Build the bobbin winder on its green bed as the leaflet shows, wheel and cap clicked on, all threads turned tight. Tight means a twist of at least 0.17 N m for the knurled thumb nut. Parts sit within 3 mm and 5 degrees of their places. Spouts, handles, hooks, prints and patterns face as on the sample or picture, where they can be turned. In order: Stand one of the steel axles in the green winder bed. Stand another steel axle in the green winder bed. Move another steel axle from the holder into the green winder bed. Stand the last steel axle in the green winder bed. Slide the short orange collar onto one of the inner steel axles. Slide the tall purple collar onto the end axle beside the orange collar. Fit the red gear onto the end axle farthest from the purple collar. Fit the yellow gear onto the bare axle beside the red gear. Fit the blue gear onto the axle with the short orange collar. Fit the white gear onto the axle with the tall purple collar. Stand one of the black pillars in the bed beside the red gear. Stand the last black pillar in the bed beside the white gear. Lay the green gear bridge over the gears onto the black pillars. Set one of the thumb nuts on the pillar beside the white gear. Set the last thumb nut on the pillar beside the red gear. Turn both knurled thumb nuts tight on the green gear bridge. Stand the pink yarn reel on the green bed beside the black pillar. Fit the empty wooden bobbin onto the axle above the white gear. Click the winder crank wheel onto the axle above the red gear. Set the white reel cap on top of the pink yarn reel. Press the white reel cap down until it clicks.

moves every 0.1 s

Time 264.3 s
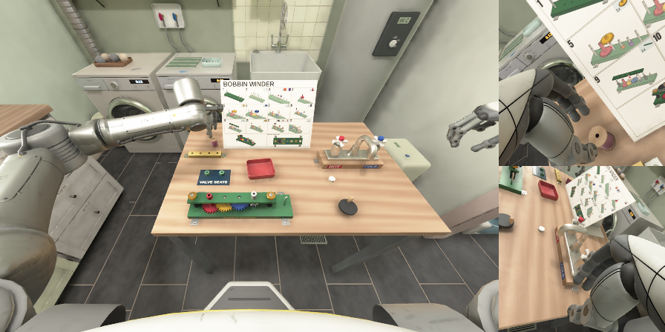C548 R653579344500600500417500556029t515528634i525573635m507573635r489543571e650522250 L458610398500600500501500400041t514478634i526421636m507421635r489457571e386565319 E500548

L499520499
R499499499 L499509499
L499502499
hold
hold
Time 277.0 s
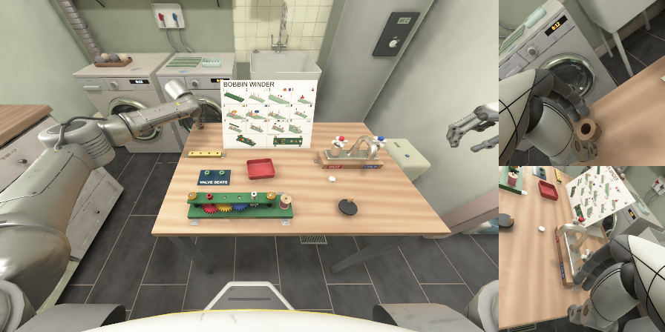C548 R653580344500600500417500556029t515528634i525573635m507573635r489543571e650522250 L436623432500600500502500400039t514477634i526422636m507422635r489457571e399568326 E500548

L499508499
L499504499
hold
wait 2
Lt501496500i500504500m500503500
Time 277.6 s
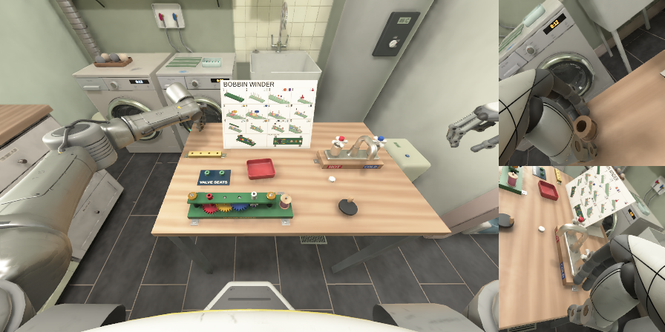C548 R653580344500600500417500556029t515528634i525573635m507573635r489543571e650522250 L436626433500600500502500400039t514477634i526422636m507422635r489457571e399569325 E500548

Lt501494500i500506500m500505500
Li500506500m500505500
Lt501495500i500506500m500505500
Lt501496500i500506500m500505500
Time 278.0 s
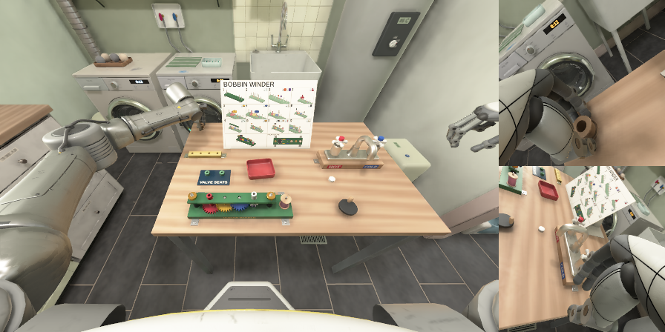C548 R653580344500600500417500556029t515528634i525573635m507573635r489543571e650522250 L436626433500600500502500400027t515471634i526429636m507427635r489457571e399569325 E500548

Lt501496500i500506500m500505500
Lt501496500i500506500m500505500
L499498498t500500499i500502500m500505500
L499493496500503500500t500495499i499504499m500502499
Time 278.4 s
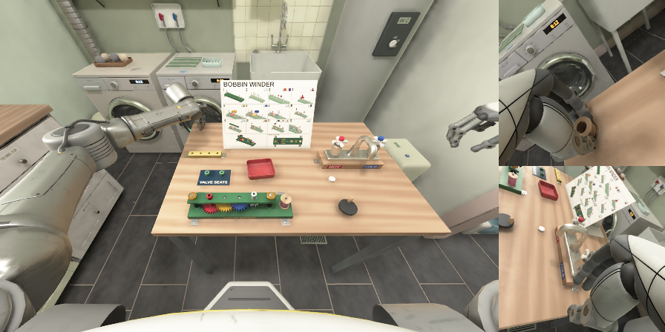C548 R653580344500600500417500556029t515528634i525573635m507573635r489543571e650522250 L436625432500600500502500400020t515469635i526434636m507432636r489457571e399569325 E500548

L500486491500506500500t502483495i498508497m500506497r500499498
L500477480500511500500t503473491i498512495m499510495r500500497
L500472468500515500500t503475491i498512495r500500497
L500470459500518499500t502474491i498514495m499512495r500500497e463481480
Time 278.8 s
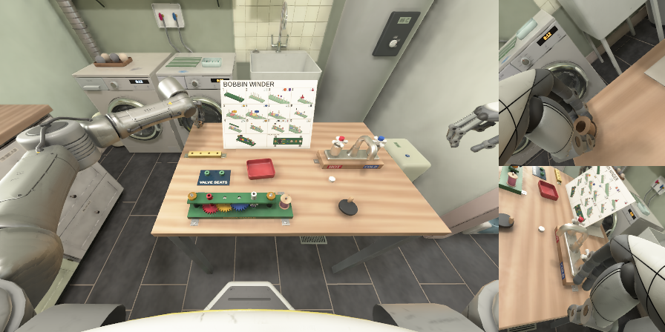C548 R653580344500600500417500556029t515528634i525573635m507573635r489543571e650522250 L437618425499600500487500401017t516466634i526435635m506432635r489457569e390565321 E500548

L501471454500519499500t503473490i498515495m500514494r500500497e462479476
L501472452499520499500t502473490r500500497
L501474451499520500500t502473490r500499497
L502474450499520500500t502473490r500499497
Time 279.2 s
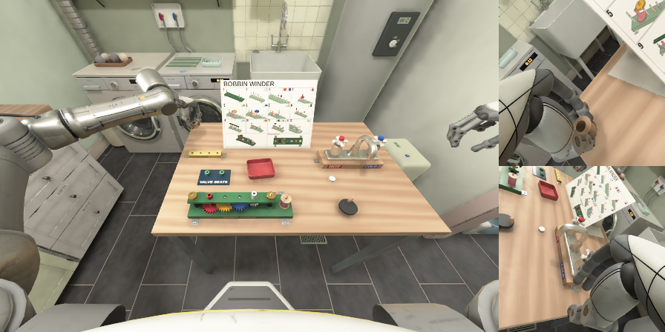C548 R653579344500600500417500556029t515528634i525573635m507573635r489543571e650522250 L438606406499600501461501408016t516466634i527435635m508432636r489456565e375556310 E500548

L502475450499520499500t502473490r500499497
L501478453498518499500t502473490r500499497
L501482458498515500500t502473490
L501490469t503473490r500499498
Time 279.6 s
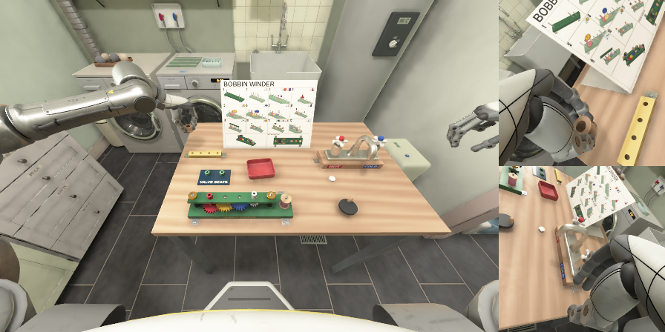C548 R653579344500600500417500556029t515528634i525573635m507573635r489543571e650522251 L439597388499600501439501421016t516466634i527435635m508432636r489455561e365549300 E500548

L500497481499503499500t503473490r500499499
L499501490t503473490m498514493
L499500496t503473490r500499500
Lt503473490
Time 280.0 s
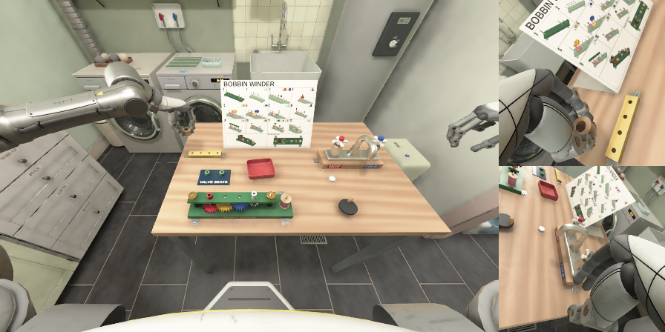C548 R653579344500600500417500556029t515528634i525573635m507573635r489543571e650522251 L439597382500600500437500422016t516466634i527436635m506432635r489454560e363549297 E500548

Lt503473490
Lt502473490m500512495
Lt502473490 B496496500
Lt502477492i497513495m501510496 B489489500
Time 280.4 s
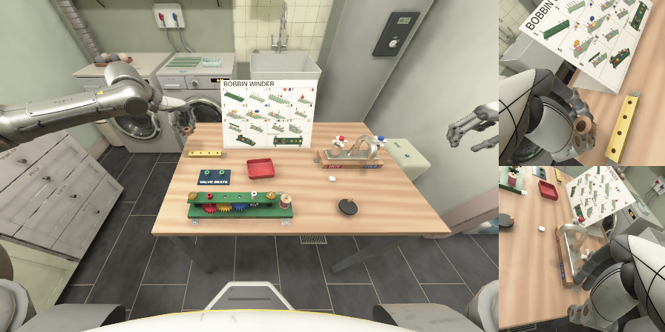C548 R653579344500600500417500556029t515528634i525573635m507573635r489543571e650522250 L439597382500600500437500422015t516466634i527435636m506434634r489453560e364548297 E500548

Lt501482494i497510496m501508497 B481481500
Lt501481494 B474474500
Lt501481494 B467468500
Lt501481494 B461462501
